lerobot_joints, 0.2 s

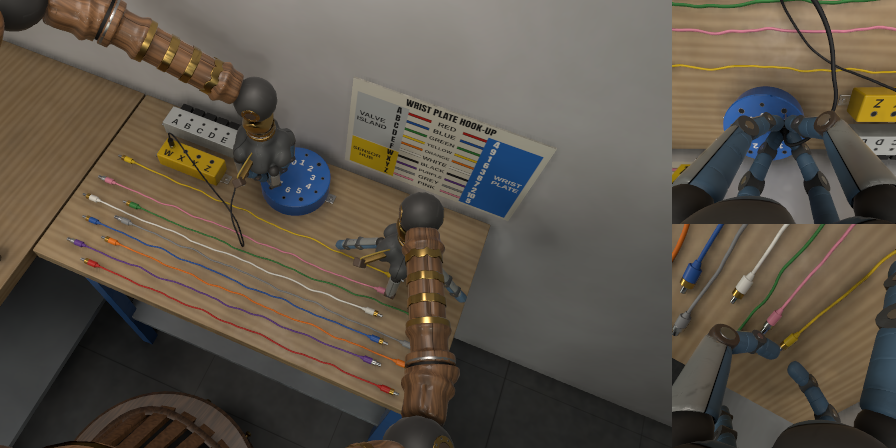R joints 44 52 -84 81 51 -89 24, 728 -248 40, 0 0 -100, 98 20 0, 22, tips 0 -21 163, 146 0 158, 0 20 163, -144 0 159. L joints 25 91 -123 88 89 -55 31, 726 117 105, 6 0 -100, -84 53 -5, 8, tips 0 15 178, 13 0 180, 0 -12 179, -13 0 179. Torso joints 510. Base. Camera 214 -379 1243, 39 23 -89, 59 -81 5
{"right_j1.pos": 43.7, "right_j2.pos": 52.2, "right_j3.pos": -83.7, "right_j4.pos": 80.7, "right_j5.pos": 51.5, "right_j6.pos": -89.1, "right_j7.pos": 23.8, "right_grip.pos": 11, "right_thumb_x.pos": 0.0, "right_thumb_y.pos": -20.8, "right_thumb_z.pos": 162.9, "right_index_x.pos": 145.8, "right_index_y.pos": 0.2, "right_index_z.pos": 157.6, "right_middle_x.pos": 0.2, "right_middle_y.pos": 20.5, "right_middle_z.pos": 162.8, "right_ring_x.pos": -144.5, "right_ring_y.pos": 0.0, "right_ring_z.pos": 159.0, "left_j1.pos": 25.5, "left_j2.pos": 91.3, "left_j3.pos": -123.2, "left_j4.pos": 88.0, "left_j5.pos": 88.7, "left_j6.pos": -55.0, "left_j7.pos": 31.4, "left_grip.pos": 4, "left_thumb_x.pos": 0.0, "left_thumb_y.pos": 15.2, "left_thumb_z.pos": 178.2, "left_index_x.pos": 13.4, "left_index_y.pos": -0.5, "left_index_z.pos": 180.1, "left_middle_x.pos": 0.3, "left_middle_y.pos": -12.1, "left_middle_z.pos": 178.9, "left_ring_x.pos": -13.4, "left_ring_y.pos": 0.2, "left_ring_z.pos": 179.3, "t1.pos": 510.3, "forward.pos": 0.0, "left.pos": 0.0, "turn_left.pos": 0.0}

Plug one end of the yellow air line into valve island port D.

{"right_j1.pos": 43.8, "right_j2.pos": 51.4, "right_j3.pos": -83.9, "right_j4.pos": 77.6, "right_j5.pos": 50.8, "right_j6.pos": -86.9, "right_j7.pos": 21.4, "right_grip.pos": 11, "right_thumb_x.pos": 0.0, "right_thumb_y.pos": -21.2, "right_thumb_z.pos": 163.3, "right_index_x.pos": 145.6, "right_index_y.pos": 0.2, "right_index_z.pos": 157.7, "right_middle_x.pos": 0.2, "right_middle_y.pos": 20.8, "right_middle_z.pos": 163.0, "right_ring_x.pos": -146.7, "right_ring_y.pos": 0.0, "right_ring_z.pos": 157.4, "left_j1.pos": 26.2, "left_j2.pos": 89.5, "left_j3.pos": -122.8, "left_j4.pos": 86.9, "left_j5.pos": 89.0, "left_j6.pos": -54.0, "left_j7.pos": 29.6, "left_grip.pos": 0, "left_thumb_x.pos": 0.0, "left_thumb_y.pos": 1.4, "left_thumb_z.pos": 170.3, "left_index_x.pos": -12.4, "left_index_y.pos": 0.6, "left_index_z.pos": 164.2, "left_middle_x.pos": 0.3, "left_middle_y.pos": 9.8, "left_middle_z.pos": 164.9, "left_ring_x.pos": 10.4, "left_ring_y.pos": 0.2, "left_ring_z.pos": 164.4, "t1.pos": 510.3, "forward.pos": -0.1, "left.pos": 0.0, "turn_left.pos": 0.0}
